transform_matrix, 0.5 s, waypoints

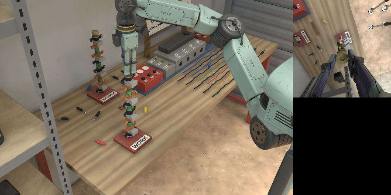R 726 197 1093, 1 0 -100, -98 20 -1, 30. Base. Camera -54 735 1674, 62 -50 -61, -63 -78 0
matrix: -0.196 -0.981 0.006 0.726 -0.981 0.196 0.001 0.197 -0.003 -0.005 -1.000 1.093; gripper: 0.030
base: 0.000 0.000 0.000

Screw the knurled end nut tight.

matrix: 0.133 -0.991 0.006 0.726 -0.991 -0.133 0.004 0.197 -0.003 -0.006 -1.000 1.095; gripper: 0.045
